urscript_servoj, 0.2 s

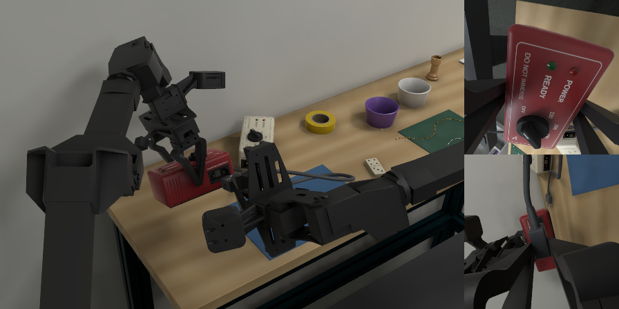R joints 79 56 43 -68 78 4, 352 95 152, 92 -2 -40, -40 1 -92, 16. L joints 34 47 46 22 100 -55, 444 122 124, -39 -18 -90, 92 -4 -39, 62. Camera -203 456 711, 67 -43 -60, -54 -84 -1
servoj([1.3874, 0.9730, 0.7503, -1.1786, 1.3589, 0.0775]) # right
rq_move(194) # right
servoj([0.5908, 0.8147, 0.8068, 0.3843, 1.7513, -0.9628]) # left
rq_move(17) # left

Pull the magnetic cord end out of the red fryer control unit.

servoj([1.4013, 0.9631, 0.7562, -1.1727, 1.3751, 0.0788]) # right
rq_move(210) # right
servoj([0.5893, 0.8401, 0.7665, 0.3808, 1.7658, -0.9620]) # left
rq_move(35) # left
